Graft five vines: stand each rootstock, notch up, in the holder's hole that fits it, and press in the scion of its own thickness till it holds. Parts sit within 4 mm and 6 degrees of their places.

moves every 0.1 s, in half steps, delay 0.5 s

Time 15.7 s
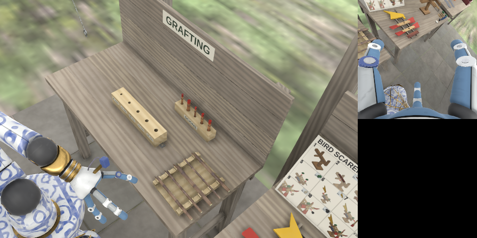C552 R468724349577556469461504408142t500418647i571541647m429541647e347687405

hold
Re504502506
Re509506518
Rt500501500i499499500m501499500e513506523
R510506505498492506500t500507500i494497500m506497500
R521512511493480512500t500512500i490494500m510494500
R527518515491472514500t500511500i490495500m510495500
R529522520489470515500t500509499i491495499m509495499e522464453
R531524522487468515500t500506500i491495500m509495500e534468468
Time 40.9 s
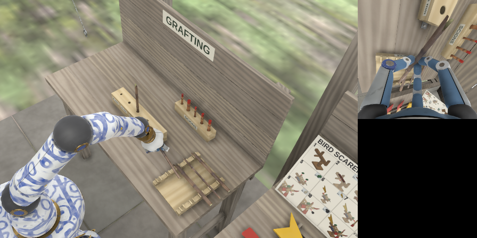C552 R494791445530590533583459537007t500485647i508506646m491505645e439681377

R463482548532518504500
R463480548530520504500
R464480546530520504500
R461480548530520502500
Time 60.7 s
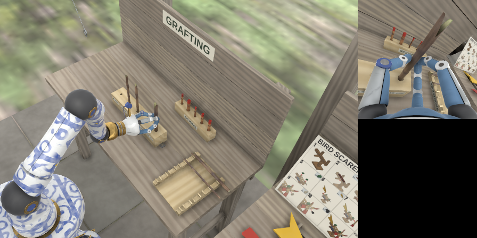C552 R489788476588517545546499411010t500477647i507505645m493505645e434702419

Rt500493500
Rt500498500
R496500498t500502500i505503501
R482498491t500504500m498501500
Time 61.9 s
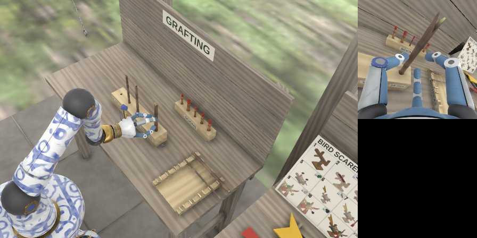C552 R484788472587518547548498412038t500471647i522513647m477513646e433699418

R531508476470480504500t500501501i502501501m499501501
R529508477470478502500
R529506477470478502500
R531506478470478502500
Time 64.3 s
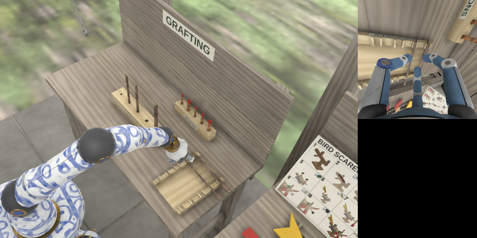C552 R521801438535591524584458535027t500478647i518511647m481511647e454695377

R516528495496498498500
R508516498
R504504500500500500500
R500500500
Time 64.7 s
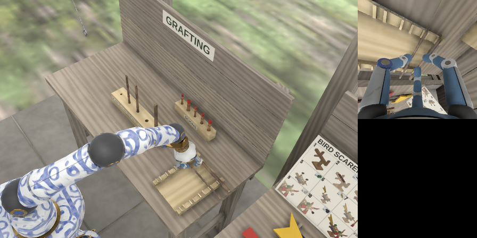C552 R528805432530595509577470556027t500478647i518511647m481511647e459703379

hold
hold
hold
hold
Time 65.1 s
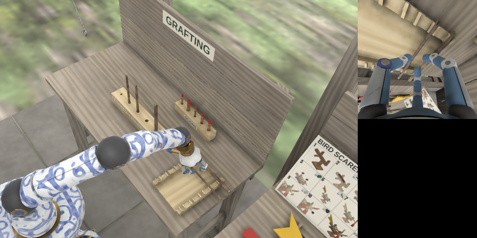C552 R532810430531595505575473560027t500478647i518511647m481511647e462708381

R502512500
R506526500502502498500
R508530500
R508526500
R508522500
R506516502
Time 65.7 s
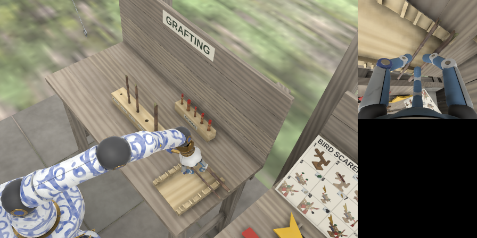C552 R532810430530595505576473560027t500478647i518511647m481511647e462708380

R502508502
hold
hold
Rt500504500i497498500m503498500
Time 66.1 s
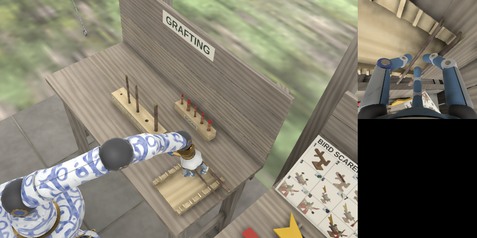C552 R534816430531595506576472559027t500478647i518511647m481511647e464712382

Rt500506500i495497500m505497500
Rt500506500
Rt500506500i495497500m505497500
Rt500506500i495497500m505497500
Rt500506500i495497500m505497500
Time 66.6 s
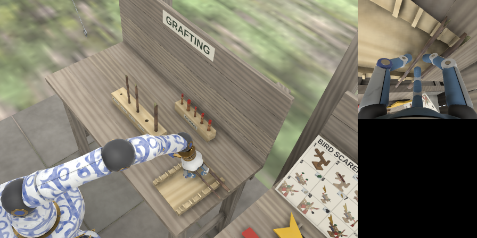C552 R535819431531595506576472559027t500478647i518511647m481511647e465714382

Rt500501499i499499499m505497499
Rt500505497i497497498m503497498
Rt500509495i493495495m506495495
Rm505496496
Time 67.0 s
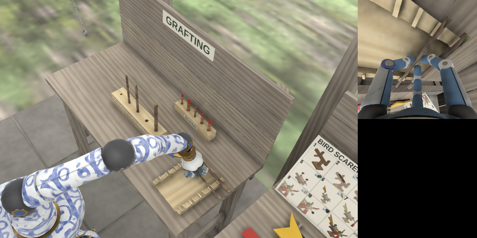C552 R535819431531595506576472559016t500485647i514508647m486508647e465714382

Rm504496497
R500492500t500507497i497495498m501495499
R500482500i498494498
R500472500e497488488
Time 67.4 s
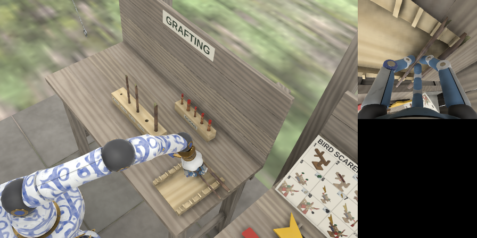C552 R535818431531595506576471559010t500486648i511507647m490507647e465714382

R500466500
R500476498
hold
Rt500508496i499494498
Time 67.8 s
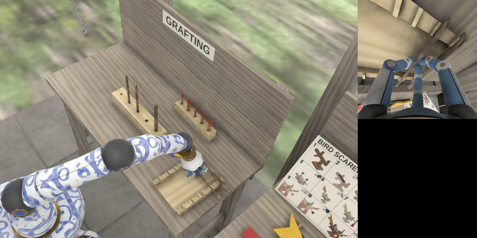C552 R535818431531595506576471559006t500487647i508507645m492507645e465714382

hold
R498496500
R492478506506502500500i500494499m500495499
R479456511512502503500
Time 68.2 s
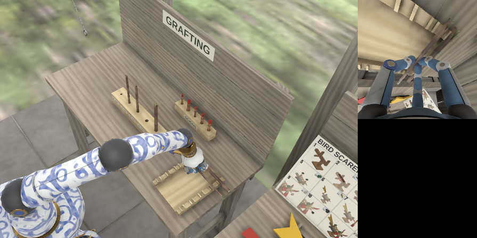C552 R535812431531595506576471559006t500487647i508506645m492506646e464711380

R459450524522504503500
R440456535532506506500
R428464542536506508500
R424468544538506508500
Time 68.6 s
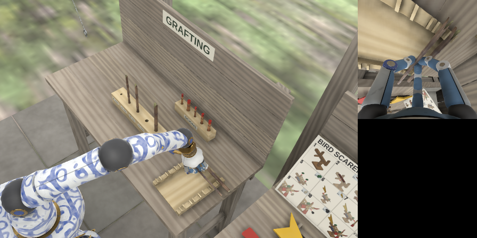C552 R535812430531595506576471559006t500487647i508506645m492506646e463711380

R419470548538508508500
R415470550536512508500
R413472550536514510500
R411472551536512510500
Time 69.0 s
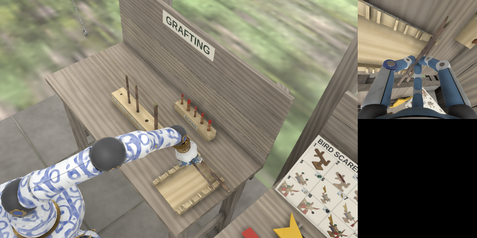C552 R526802436530593520578464551006t500487647i509506646m492506646e459701374

R411470551534514510500
R411472553534516510500
R411472553534518510500
R411472553532520510500e447468547
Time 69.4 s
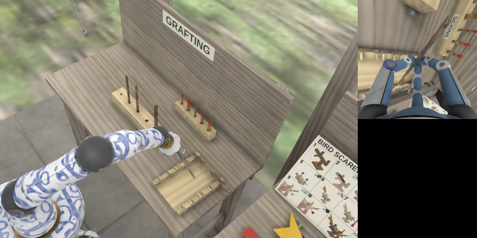C552 R508795447528586543583456534006t500487647i509506646m492506646e452692369

R411472553530520510500e447472553
R413472558530520508500e451480552
R417472560530522508500
R421470564528524507500
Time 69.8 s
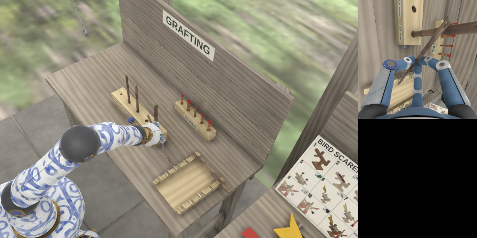C552 R489789459528574561589456512006t500487647i509506646m492506646e443684372

R422470568528524507500
R428470570528524505500
R432470575526526505500
R434472577526528505500
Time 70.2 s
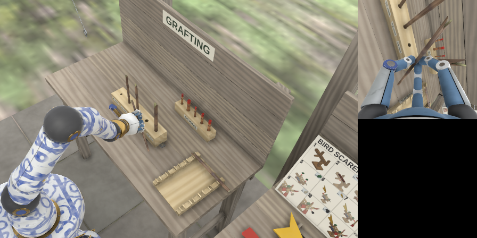C552 R469782472534560572592462488006t500487647i509506646m492506646e432678383

R438472579526528505500
R448476577524526505500
R458478578524528503500
R468484580522528503500
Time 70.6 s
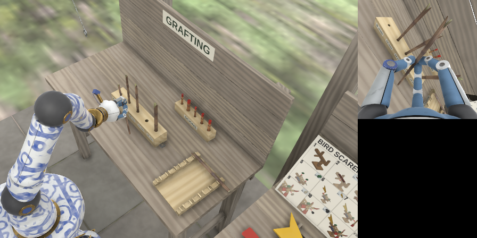C552 R452775488545546577589472464006t500487647i509506646m492506646e423678396

R486492581522528503500
R506500578522528501500
R525510565514518501500
R537514550
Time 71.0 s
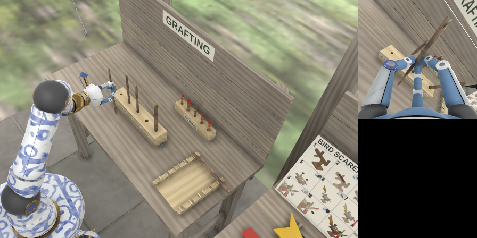C552 R439768505559534573580485442006t500487647i509506646m492506646e418684411

R538512532
R529510522
R517504513
hold
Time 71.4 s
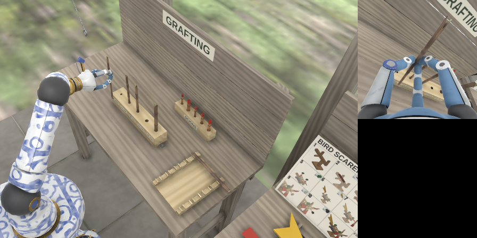C552 R436766523574525563565498424006t500487647i509506646m492506646e413697427

hold
hold
hold
hold
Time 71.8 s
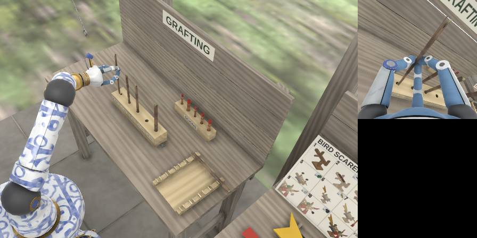C552 R443769531576523561563500422006t500487647i509506646m492506646e415704432

hold
R502508498506500500500
R502518496510500499500
R500518498
R498512500502500500500
R500514500
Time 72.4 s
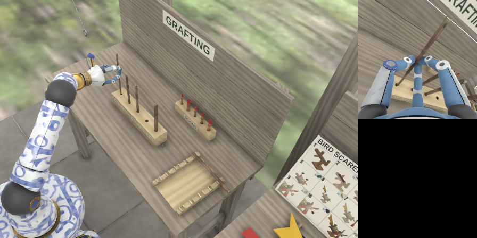C552 R444769531575523562563500423006t500487647i509506646m492506646e415704432

R500518500
R500526500
R500534500
R500540500
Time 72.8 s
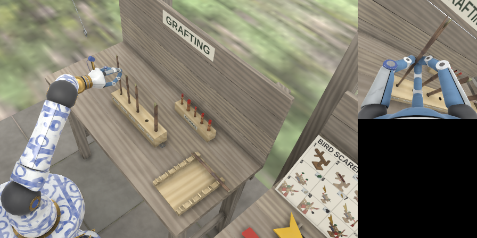C552 R444772531575520563563503423006t500487647i509506646m492506646e415707433

R500540500
R500534498
R500528498
R500520500e508518504
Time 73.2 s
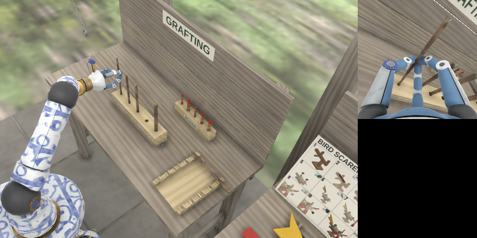C552 R444776531575520563563503423006t500487647i509506646m492506646e415709435

R500514500
hold
hold
hold
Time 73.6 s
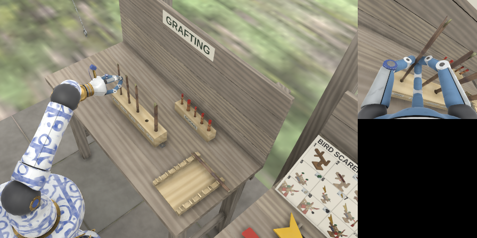C552 R444785531575520563563503423006t500487647i509506646m492506646e416715438

Rt500507497i499496499m499497499
Rt500502499i500499500m500499500
Rt500499500i501500500m499500500
Rt500499500i501501500m499500500
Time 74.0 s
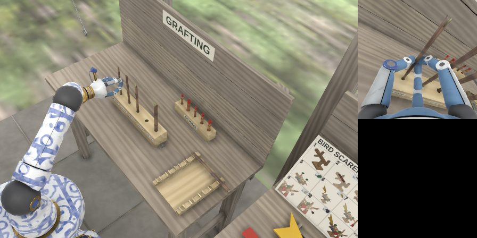C552 R444788531575520563563503423006t500487647i509505646m492506645e416718438

Rt500498500i502501500m498501500
Rt500498499i503501499m497501500
Rt500495499i505503500m493503500
Rt500495499i506503500m492503501
Ri505503501
Rt500499500i504502501
R498500498t500498500i504502501m496502501
R487498487t500493500i508504500m492504500
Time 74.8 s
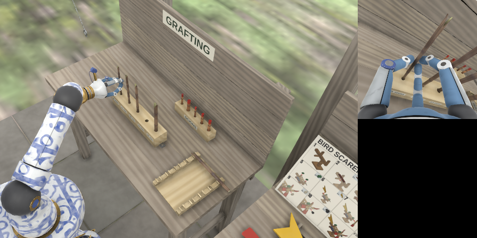C552 R444788531575520563563503423012t500483647i511507646m491507645e417718438

R477496473
R483498451498498500500
R498500432494496500500
R518504417484490497500
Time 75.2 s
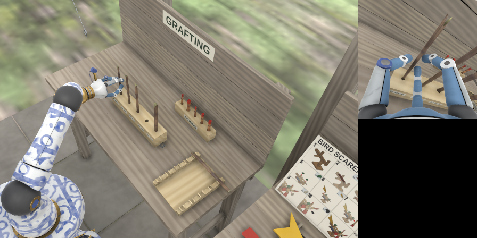C552 R444788531575520563563503423024t500479647i517510646m484510646e417718438

R535508412476486497500
R545508414470484498500
R548508420468484496500
R550510423468482496500
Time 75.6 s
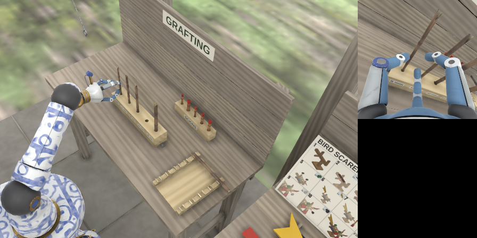C552 R440788523574521564565502424039t500472647i524514646m477514646e416714437

R550510423466482498500
R550508425466482498500
R550508425466482496500
R550508425468482496500
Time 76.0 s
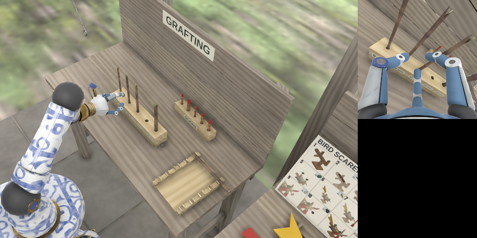C552 R448790504568531567573487432040t500472647i524514646m476514646e422702427

R548508426468482498500
R550510427468482498500
R550510427468480496500
R554508431468480496500
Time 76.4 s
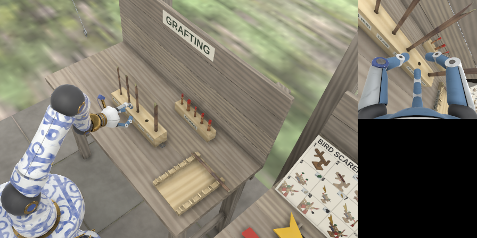C552 R459792487559546566581470449040t500472647i524514646m476514646e427691414

R557508435468482498500
R563508439468482496500
R569508444468482496500
R575508452468482496500
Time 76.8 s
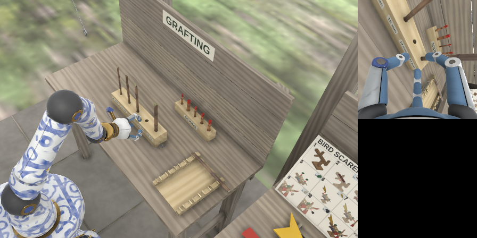C552 R469795470551560561586458470040t500472647i524514646m476514646e429684401

R578510460468482496500
R582510466466482496500
R584508470466482496500
R585508478468482496500
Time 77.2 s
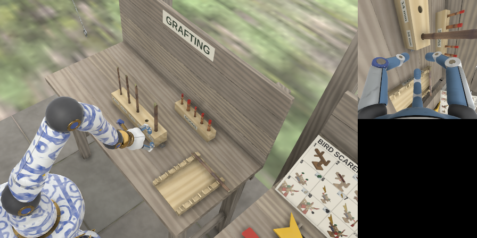C552 R482797456545573552587451495040t500472647i524514646m476514646e431681392

R587508483468480496500
R587508483468482496500
R589510483468482496500
R587512485472484497500
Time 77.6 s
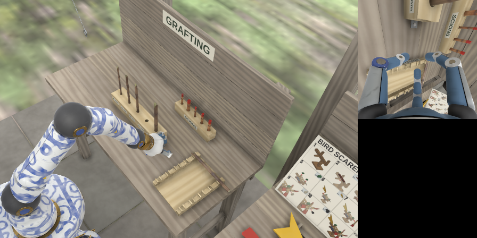C552 R500800446540583538584450520040t500472647i524514646m476514646e437683389

R585514484478488495500
R575518488486492495500
R560520493494496498500
R540522498498498498500
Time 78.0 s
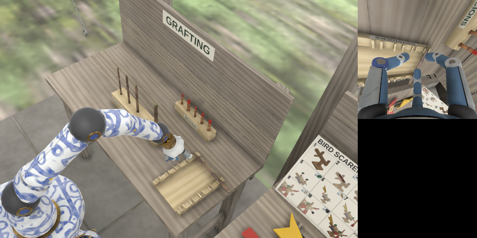C552 R520802441537590522579457544040t500472647i524514646m476514646e445691392

R522524499
R510516501
hold
R500500500
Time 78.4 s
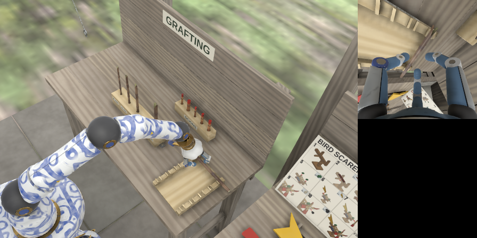C552 R537806438537592512574463557040t500472647i524514646m476514646e454703394

hold
hold
hold
hold
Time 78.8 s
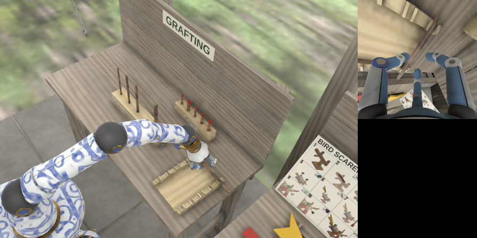C552 R542809438538592511573463557040t500472647i524514646m476514646e458710395

R504512502
R510524505502500500500
R512528505
R510526503
R508520504
R506516502
R504506500
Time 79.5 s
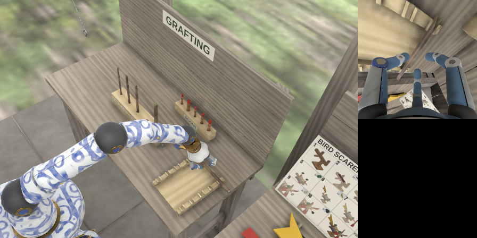C552 R542811438538592511573462557040t500472647i524514646m476514646e459711395

hold
R500500500t500503500i498499500m501499500
Rt500505500i496498500m503498500
Rt500505500
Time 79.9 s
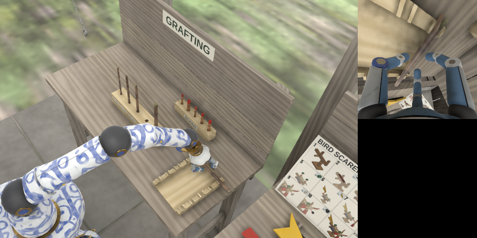C552 R545816439538592512573462557040t500472647i524514646m476514646e461717396

Rt500505500i496498500m503498500
Rt500505500i496498500m503498500
Rt500505500i496498500m503498500
Rt500501500i496498500m503498500
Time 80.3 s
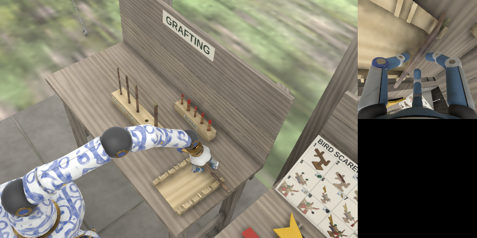C552 R545817439538592512573462557039t500472647i524514646m476514646e461718396

Rt500499499i496498500m503498500
Ri496498500m504498500
Ri496498500
Rt500499500i496497500m504498500
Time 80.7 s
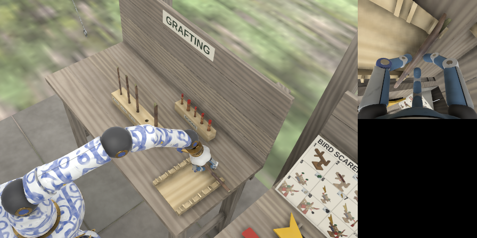C552 R545817439538592512573462557029t500479647i520511646m479512646e461718396

Ri496497500m504498500
Ri496497500
Ri496497500m504498500
Ri498499500m504498500
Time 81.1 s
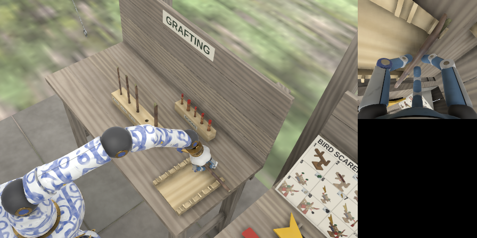C552 R545817439538592512573462557023t500479646i515509646m483510646e461718396

Ri500500499m504498500
Rm504498500
Ri501500500m504497500
Rt500503499i496497498m503498498
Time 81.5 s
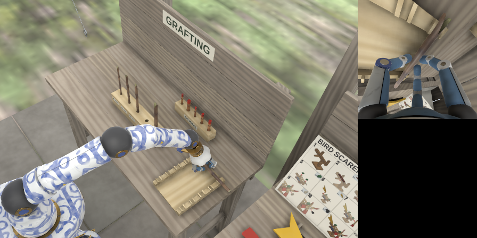C552 R545817439538592512573462557017t500478646i511507647m487507646e461718396

Rt500506498i491495496m506496496
R500498500t500509496i488493493m508494493
R500492500i491494495m507494495
R500482500t500509497i491494495m508494495
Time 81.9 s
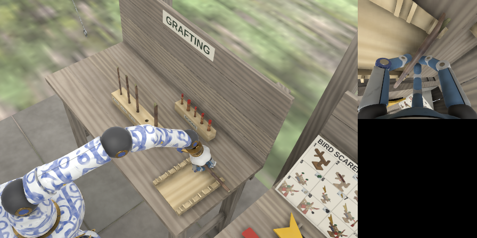C552 R545817439538592512573462557014t500478646i510506646m491506647e461718396

R500472500t500508497m508495495
R500466500
R500476500
R500492500
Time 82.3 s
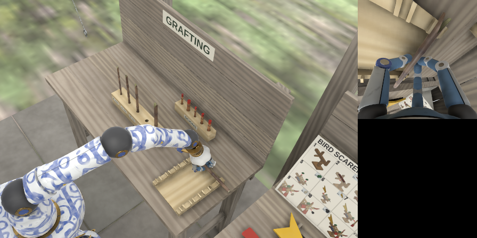C552 R545817439538592512573462557009t500479646i506505645m494505645e461718396

hold
hold
R500472500
R498446500
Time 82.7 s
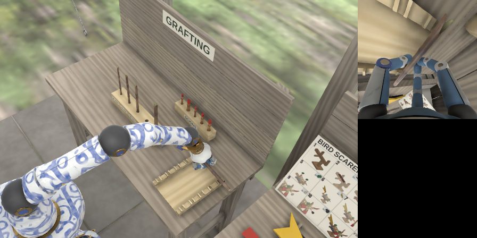C552 R545812439538592512573462557008t500479646i506504645m494504645e460714395

R486432503504502500500
R476428509510506501500
R465436510518512501500
R457450514526518501500
